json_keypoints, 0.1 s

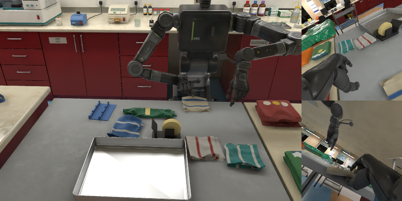R 332 -73 820, 89 15 -43, 44 0 90, 14, tips 15 26 124, 15 66 125, 7 44 74, -10 40 66, -21 39 60. L 497 83 899, -1 -26 -97, -100 0 1, 36, tips 15 -12 124, 15 -82 125, 6 -44 74, -10 -40 66, -22 -39 59. Base. Camera 1567 -259 1520, -86 -3 -51, -3 100 0
{"right": {"points": [225.0, -90.5, 871.5, 324.4, -72.8, 804.3, 339.2, -72.8, 834.9], "thumb": [15.2, 25.8, 124.2], "index": [15.3, 65.9, 125.3], "middle": [6.6, 43.7, 74.1], "ring": [-9.7, 40.2, 65.7], "little": [-20.9, 39.0, 59.7]}, "left": {"points": [497.7, 114.2, 1015.1, 468.9, 83.0, 899.5, 525.0, 82.9, 899.1], "thumb": [14.6, -11.6, 124.4], "index": [15.1, -81.8, 125.2], "middle": [6.5, -43.5, 74.4], "ring": [-9.9, -40.4, 65.8], "little": [-21.6, -39.2, 59.5]}, "base": [0.0, 0.0, 0.000]}

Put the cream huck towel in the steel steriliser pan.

{"right": {"points": [225.4, -90.5, 871.9, 324.9, -72.8, 805.4, 339.0, -72.9, 834.1], "thumb": [15.3, 27.8, 124.3], "index": [15.3, 63.9, 125.3], "middle": [6.5, 43.9, 73.2], "ring": [-9.8, 40.2, 65.5], "little": [-20.6, 39.0, 59.7]}, "left": {"points": [497.6, 114.3, 1015.2, 468.7, 83.0, 899.5, 525.0, 82.9, 899.2], "thumb": [15.0, -11.0, 124.4], "middle": [6.5, -43.5, 74.5], "ring": [-9.9, -40.4, 65.7], "little": [-21.4, -39.2, 59.6]}}
